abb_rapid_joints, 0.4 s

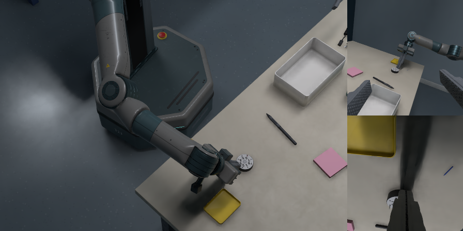R joints 59 48 -42 53 -87 90 99, 714 -458 26, 13 55 -83, -98 22 0, 1. L joints 52 38 -32 94 -61 65 -27, 655 101 267, 8 -98 -19, -91 -14 39, 128. Torso joints 645. Camera 1076 -1206 1640, -33 42 -85, 81 58 -3
T_ROB_R: MoveAbsJ [59.3,47.7,-42.0,53.1,-86.9,90.1,99.5], vmax, fine, tool0;
T_ROB_R: g_MoveTo 0.9;
T_ROB_L: MoveAbsJ [51.9,38.2,-32.4,93.9,-60.9,65.3,-27.5], vmax, fine, tool0;
T_ROB_L: g_MoveTo 128.0;
Set_torso [645.0];

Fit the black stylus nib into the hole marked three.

T_ROB_R: MoveAbsJ [59.5,47.6,-42.1,52.8,-86.9,90.3,99.3], vmax, fine, tool0;
T_ROB_R: g_MoveTo 11.9;
